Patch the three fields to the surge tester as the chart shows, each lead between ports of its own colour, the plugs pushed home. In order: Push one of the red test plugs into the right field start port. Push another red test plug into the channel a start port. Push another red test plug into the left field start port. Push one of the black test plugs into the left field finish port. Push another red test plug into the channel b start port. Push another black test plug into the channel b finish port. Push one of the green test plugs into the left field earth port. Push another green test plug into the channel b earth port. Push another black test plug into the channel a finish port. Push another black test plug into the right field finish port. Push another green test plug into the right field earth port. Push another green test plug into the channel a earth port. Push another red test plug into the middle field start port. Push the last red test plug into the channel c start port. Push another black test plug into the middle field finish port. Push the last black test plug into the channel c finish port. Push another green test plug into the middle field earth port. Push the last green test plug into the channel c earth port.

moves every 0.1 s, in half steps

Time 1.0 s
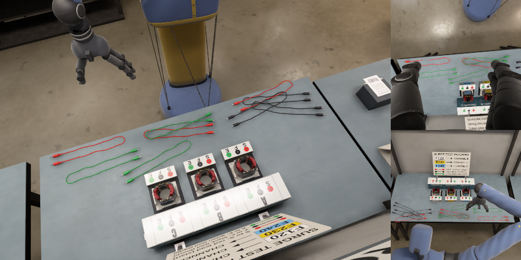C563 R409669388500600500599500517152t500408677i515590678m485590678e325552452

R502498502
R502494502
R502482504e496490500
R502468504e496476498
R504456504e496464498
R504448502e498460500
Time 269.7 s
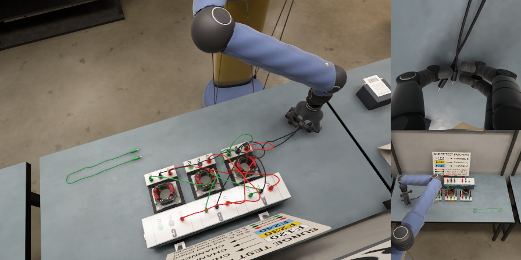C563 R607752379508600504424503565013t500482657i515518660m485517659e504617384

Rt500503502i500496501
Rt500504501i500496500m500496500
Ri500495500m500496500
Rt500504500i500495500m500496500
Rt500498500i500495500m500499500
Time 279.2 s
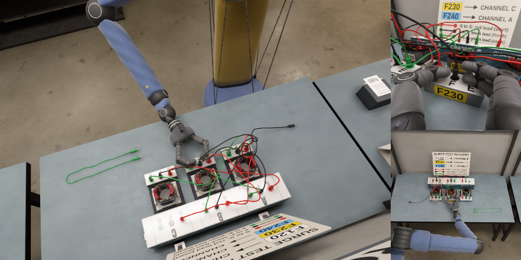C563 R490738331554507416416497446022t500478658i515521660m485524660e391665473

R481480531m500500501
R481472533495496512500m500497500
R488458523489488531500m500496500
R495454516483478555500
R499454518478470574500
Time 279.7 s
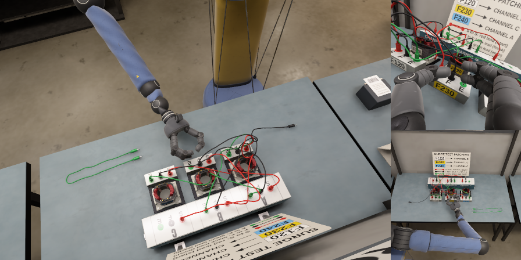C563 R486729338559516421428467439020t500478658i515521660m485521661e383651476

R506458527471462586500
R517466536469454586500
R537472541467448582500e485432489
R558478545465442577500
R582486547464436573500
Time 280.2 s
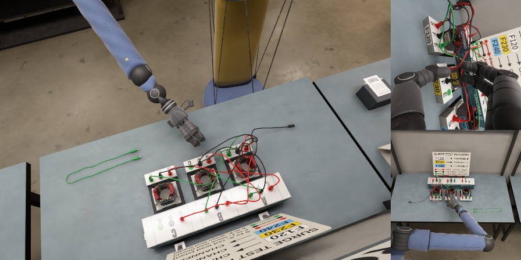C563 R496723348568543440502417444020t500478658i515521660m485521661e377632474

R602494549464430565500
R618500548465426557500
R627504545466426551500e543520419
R629506541466426545500e554522406
R633508539468426542500e567522393
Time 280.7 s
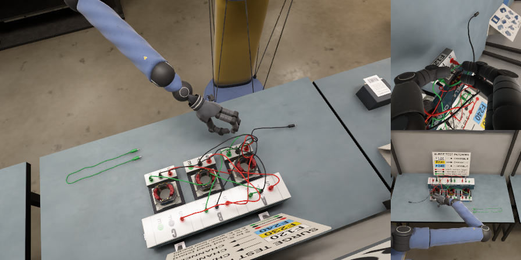C563 R528725360572562470565424497020t500478658i515521660m485521661e386635457

R633512539469426538500e580520384
R635516537469424536500e595514375
R630516533469424536500
R622514528471426534500
R612516527473430532500
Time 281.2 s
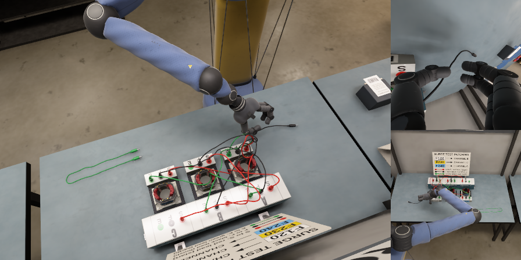C563 R561731370562579497562454563020t500478658i515521660m485521661e412638426

R604516525473432530500e630480386
R598516524475432530500
R591514522475434532500
R583518519475434532500e649492418
R579520517477432532500e652498430
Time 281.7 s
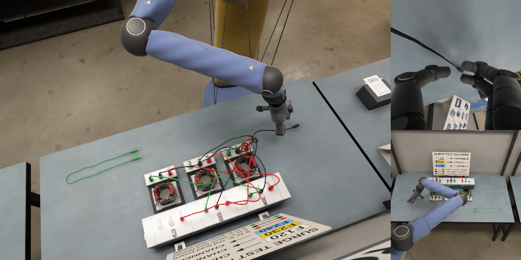C563 R583736375539592507523483596020t500478658i515521660m485521661e448634399

R569526516479432532500
R555532513481432535500
R537532511485444531500e642458456
R522526506490462523500e601462472
R506514502495480514500
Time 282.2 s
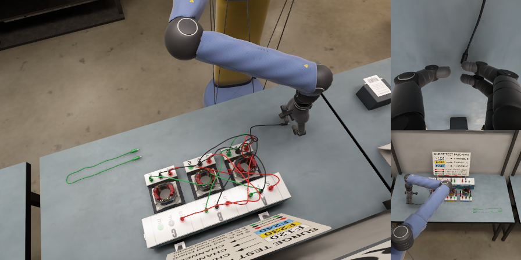C563 R594745377510599507472496596020t500478658i515521660m485521661e484626387

hold
hold
hold
hold
hold
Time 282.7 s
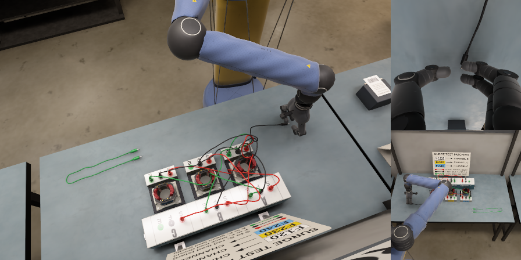C563 R594745377508600506469496595020t500478658i515521660m485521661e486626386

R504500504
R504500504
hold
hold
R498472504496498498500
R491450507494498498500
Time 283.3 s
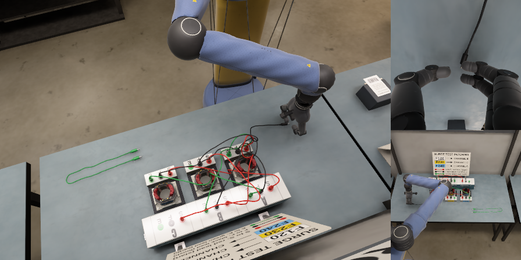C563 R595745378508600506469497595020t500478658i515521660m485521661e485625386

R469468515498508498500
R450504522502518500500
R462528517504518502500
R487534507504510504500
R502522502
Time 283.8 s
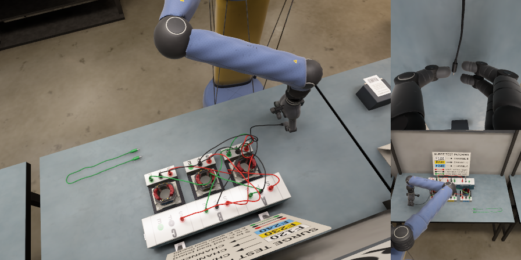C563 R586745381508600505479497598020t500478658i515521660m485521661e478626388

hold
R502498504
hold
hold
hold
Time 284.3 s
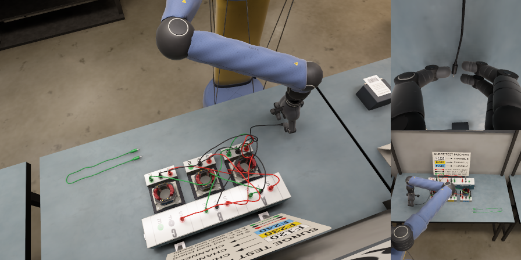C563 R586746381508600505479497598020t500478658i515521660m485521661e478627388

hold
R502498500
hold
hold
hold
R500510504500502500500i500499499m500499499
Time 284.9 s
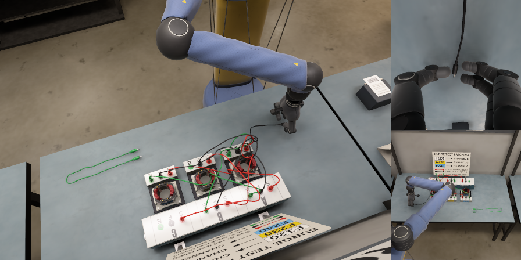C563 R586746380508600505479496598020t500478658i515521660m485521661e478627388

R500522504500504498500t500502499i500497499m500497499
R500524502t500500499i500499499m500499499
R502518500t500503499i500497499m500497499
R502512502t500501501i500499501m500499501
R502508502t500502500i500499500m500498500
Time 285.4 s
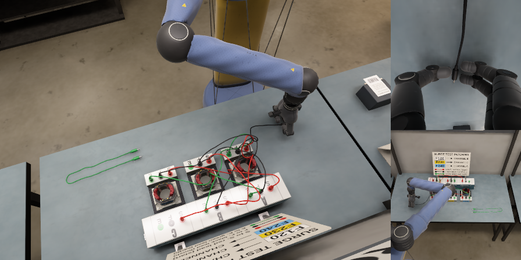C563 R586751381509599505480496598015t500480658i515518659m485518660e477631389

R502504502t500499501i500501501m500500501
Rt500500501i500500501
Ri500500501
Rt500505500i500496501m500495500
hold
Rt500505500i500495500m500494500
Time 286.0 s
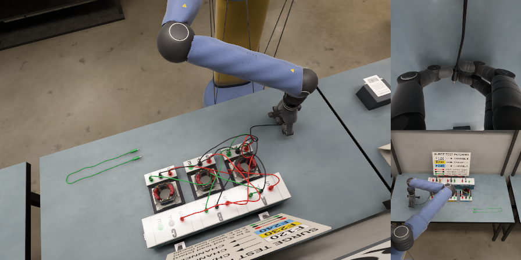C563 R586752381509599505481496598009t500484659i515515660m485515660e478631389

Rt500504500i500495500m500495500
Rt500499500i500495500m500499500
Ri500495500m500500499
Ri500495500
Ri500495500
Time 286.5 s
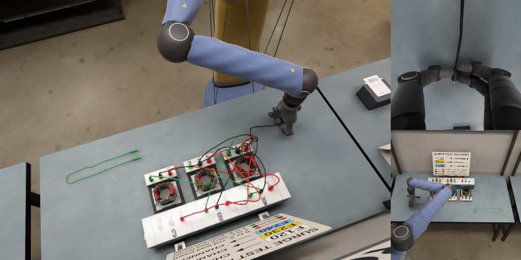C563 R586752381509599505481496598006t500483659i515510660m485513660e478631389

Rt500502499i500499499m500498499
Rt500505497i500498498m500496498
Rt500508496i500496497m500494497
Rt500508496i500495497m500494497
R500494502
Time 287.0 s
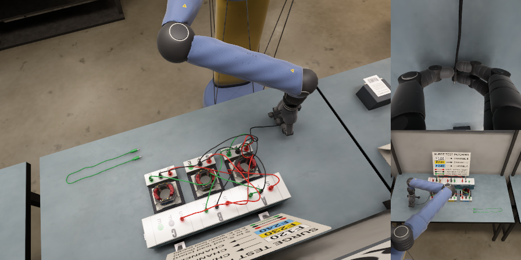C563 R586752381509599505481496598004t500485658i515510659m485512660e478631389

R500488502t500506497i500496498m500495498
R502478502i500495498e500484496
R502470502t500507497m500494498
R502462502
R502456502
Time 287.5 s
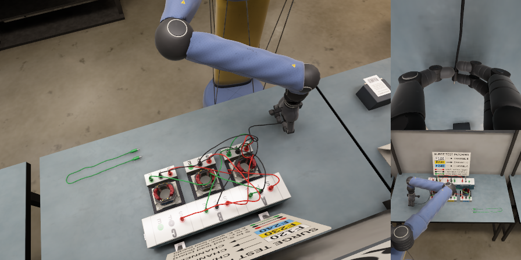C563 R586747381509599505481497598003t500485658i515510660m485512660e477627388

R502466502
R502484502t500507496i500493497m500493497
hold
hold
hold
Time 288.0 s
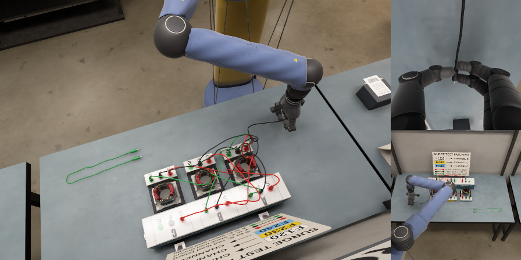C563 R586742381509599505481496598003t500485659i515509660m485512660e476625388

hold
hold
hold
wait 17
R498466500503520490500t500509495i500493496m500492496
R490434497508542479500e414490521
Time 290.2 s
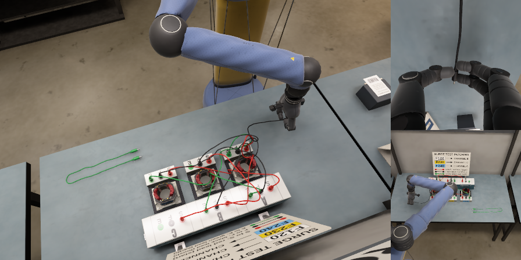C563 R586738380514599506491496599003t500485659i515509660m485512660e473625389

R475414490512556471500i500492496e377478534
R465406483517566467500e362492549
R456404474519570465500e352504564
R447408465523570464500t500510495e351510576
R441410459523568464500e361512583
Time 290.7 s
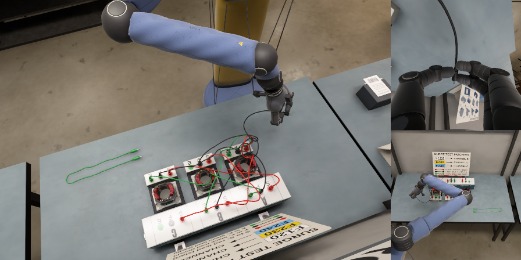C563 R575713373545589502546475585002t500486659i515509660m485512660e438622402

R430410454525570464500e362508593
R420406445527570462500
R415410441527568462500
R413414437527564462500
R413422437527558462500
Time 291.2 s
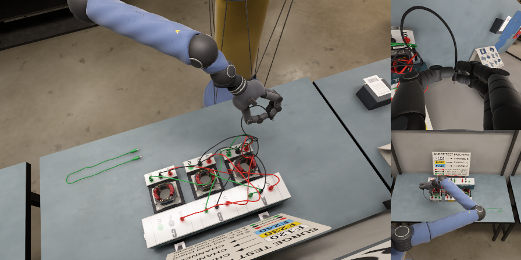C563 R555692358567573488571442541002t500486659i515509660m485512660e406623426

R409428432527556464500e422496588
R406434426527554464500e433490581
R404440424527552462500
R402454422527550462500
R400466417529548462500
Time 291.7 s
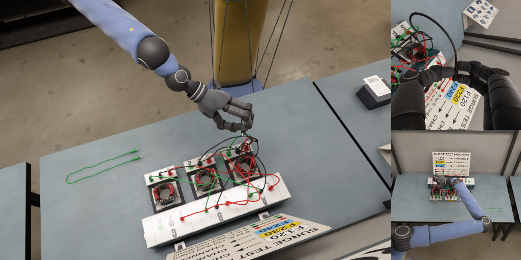C563 R527674335578554467552416485002t500486659i515509660m485512660e390621446

R401480413529546462500
R401492411531546462500
R403506410531544460500e490520523
R403516408529542460500e497524514
R405522408530540458500e503532506
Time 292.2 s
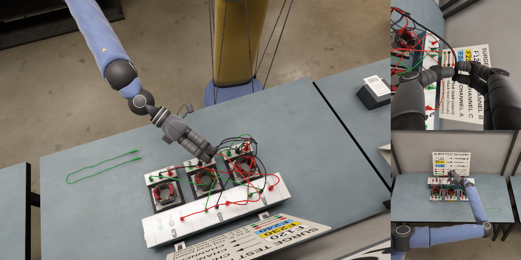C563 R500675309577538450506416446002t500486659i515509660m485512660e386626453

R407526408530538456500
R409528408530538454500
R413534407530536450500
R417546407531536446500
R427562412531534444500
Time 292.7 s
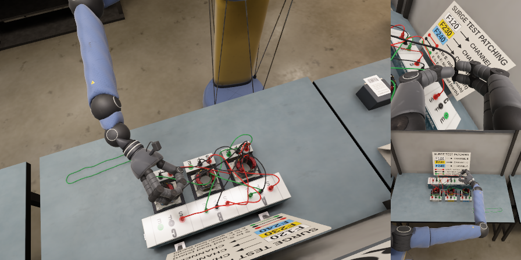C563 R476685283572521434453445431002t500486659i515509660m485512660e392639450

R442586425531530444500
R459606442530526448500e569600470
R475616460528522454500e570596474
R488608473523518460500e570588478
R499584488516512471500
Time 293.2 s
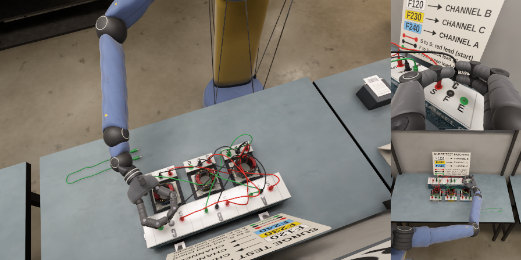C563 R466713270566510426427490433002t500486659i515509660m485512660e408663443

R502554496511508483500
R504524500507506493500
R504506502
hold
hold
hold
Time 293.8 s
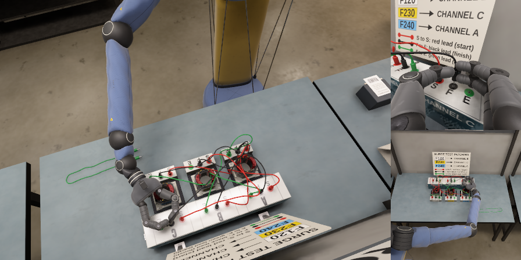C563 R467719270565510424424496435002t500486659i515509660m485512660e412668443

hold
R504494502
R504492502
hold
hold
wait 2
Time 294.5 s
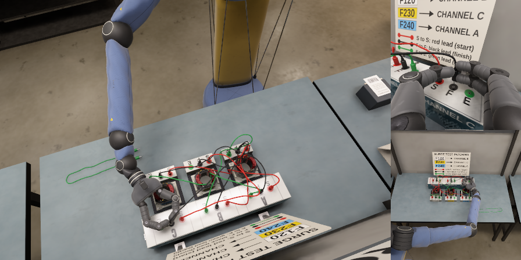C563 R467718269564510424424496435002t500486659i515509660m485512660e412668443

R500500504496500496500t500511493i500491495m500490495
R498504506495500494500t500515491i500488493m500487493
R500506506t500515490
R502506504500500498500
R502504504m500486493
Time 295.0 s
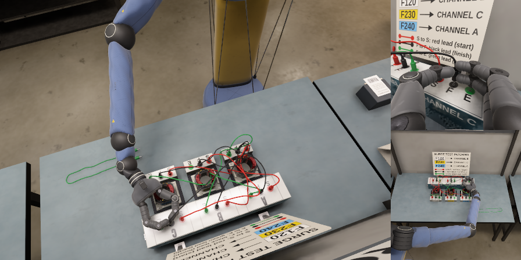C563 R466720270565506424424498435002t500486659i515508660m485512660e414671443

R502504504
R502504502
R502506502
R502510504
R500516504
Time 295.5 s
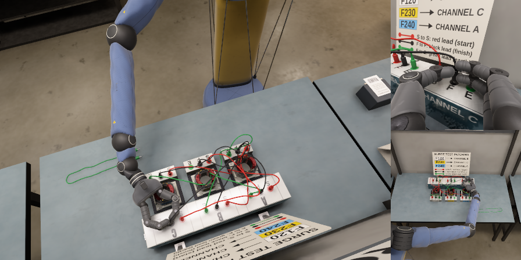C563 R466722270565506424424498435002t500486659i515508660m485511661e415672443

R500518502
R502518502500500500500
R502520504
R502520504
hold
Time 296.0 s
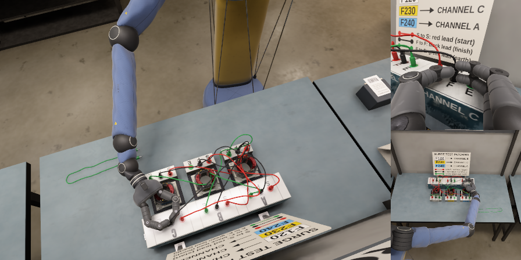C563 R466724270565505424424497435002t500486659i515508660m485511661e417673442

R502512504
R502508502
R502502504
hold
hold
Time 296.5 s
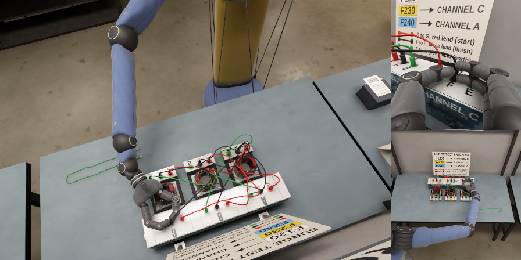C563 R466724270565506424424498435002t500486659i515508660m485511661e416673442

Rt500516490
Rt500511493i500494496m500492495
Rt500500498i500504499m500502498
R502502502t500493500i500511500m500508499
Rt500491501i500513501m500509500
Rt500492501i500510501m500510501
R500500504t500497499m500509501
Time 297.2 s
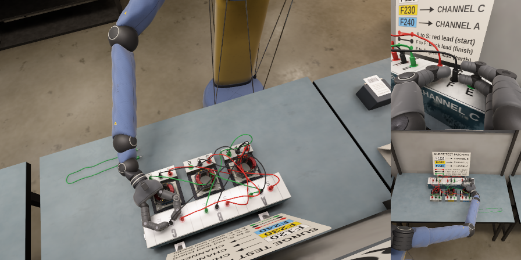C563 R467724270565506424424497435018t500478660i515520660m485517659e416673442

Rt500500499i500501500m500508501
hold
R495494508m500505501
R489488515
R478480526m500502501
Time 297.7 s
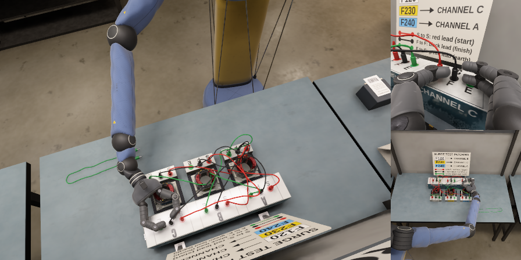C563 R465723271565506424424498435023t500478659i515521660m485525660e414673444

R467474533m500498500
R449474534m500496500
R435478529e475480514
R424482520
R422474516498498504500
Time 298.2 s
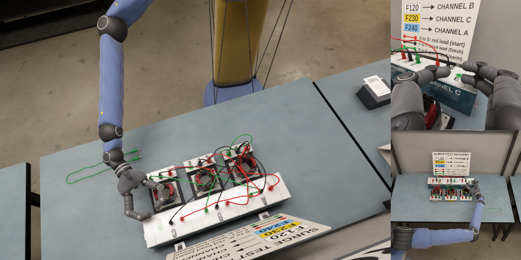C563 R450718278565506424424498435021t500478659i515521660m485521660e405668451

R448444520486494521500m500499500
R474412526474488542500
R487394539465482563500
R486394549457478577500e432372520
R481426559457476581500e442378521
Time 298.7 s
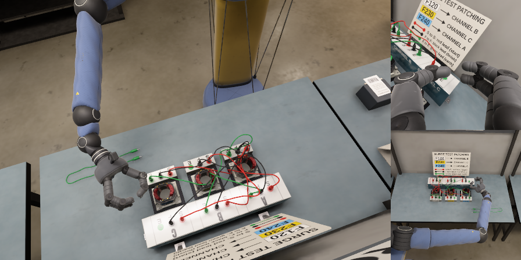C563 R441697286568517429443451434021t500478659i515521660m485521660e389644457

R477464564461474583500
R474498568463470585500
R474516570465466585500
R474530572467462582500
R474536574469458580500
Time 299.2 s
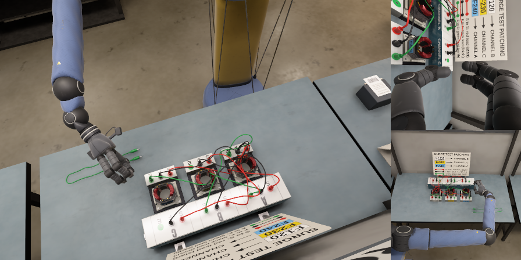C563 R433698304563545437517412455021t500478659i515521660m485520660e378621467

R474542574474454576500
R474542574476450574500
R472544574476446572500
R474544572476442568500
R474544568480438567500
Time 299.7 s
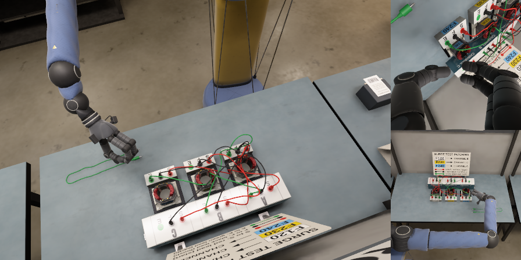C563 R425711324551569449581441502021t500478659i515521660m485520660e374613474

R476546566483434565500
R479546560485430561500
R479546556487428559500e506494476
R482546551491424555500
R484546549493418556500
